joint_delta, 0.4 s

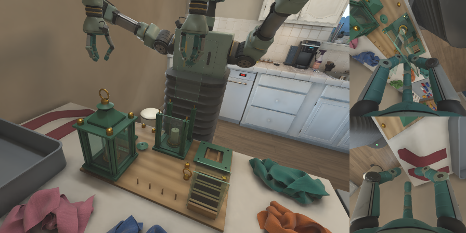R joints 145 66 -123 115 -107 122 -121, 369 -372 360, 0 0 -100, 55 -83 0, 34, tips 0 -25 146, 22 13 146, -22 13 146. L joints 135 18 -99 112 -78 97 -122, 338 23 401, 0 1 -100, -100 0 0, 0, tips 0 8 146, 5 -4 146, -5 -5 145. Torso joints 392. Base. Camera 963 185 530, -83 -27 -50, -36 93 9

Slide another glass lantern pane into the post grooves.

R499499501500501499502501i500501500m500500500 L464465518568487426630522t500478486i476515479m524515480 B500500500
